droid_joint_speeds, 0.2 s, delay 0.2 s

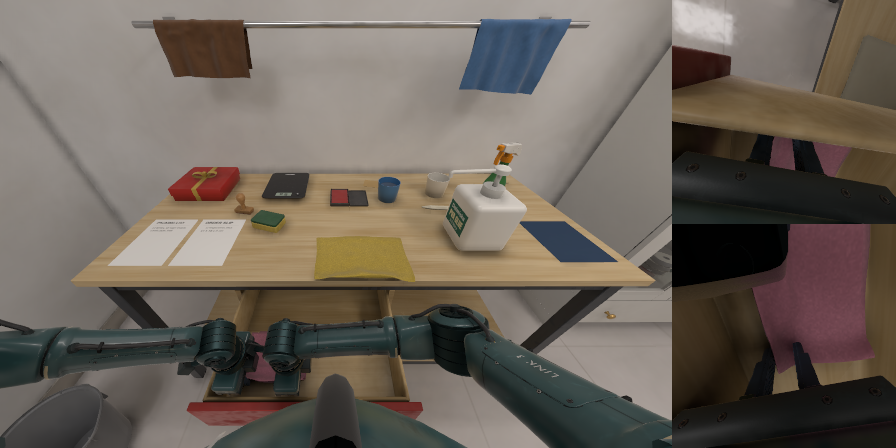R joints 50 -2 -96 82 46 -80 0, 322 100 585, 8 1 -100, 100 1 8, 24. L joints 56 53 -104 114 46 -63 -15, 324 220 584, 8 1 -100, 100 -1 8, 24. Torso joints 276. Base. Head 0 38. Camera 116 0 1217, 79 0 -62, 0 -100 0

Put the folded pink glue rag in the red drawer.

[0.02, 0.01, 0.01, 0.04, 0.01, -0.03, 0.01, 0.78, 0.02, 0.02, 0.01, 0.04, 0.02, -0.03, 0.00, 0.78, 0.000, 0.000, 0.000, 0.00, 0.00, 0.00]
